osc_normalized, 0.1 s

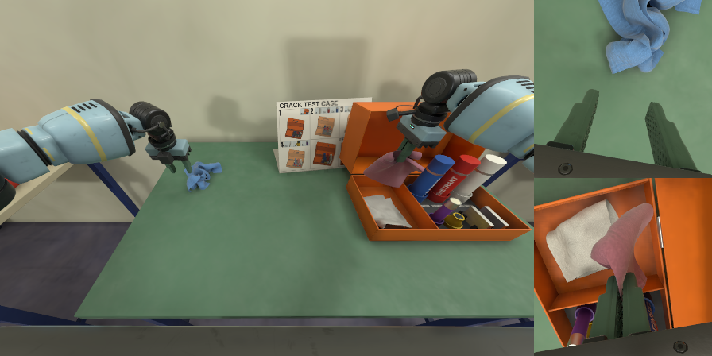R 599 -420 206, 1 0 -100, 100 1 1, 3. L 620 303 135, 17 1 -99, -1 -100 -1, 47. Base. Head 0 44. Camera 148 0 550, 72 0 -70, 0 -100 0

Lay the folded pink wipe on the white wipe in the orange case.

[0.034, -0.002, -0.085, 0.000, 0.000, 0.000, 1.00, 0.000, 0.000, 0.000, 0.000, 0.000, 0.000, 0.15, 0.000, 0.000, 0.000, 0.000, 0.000]
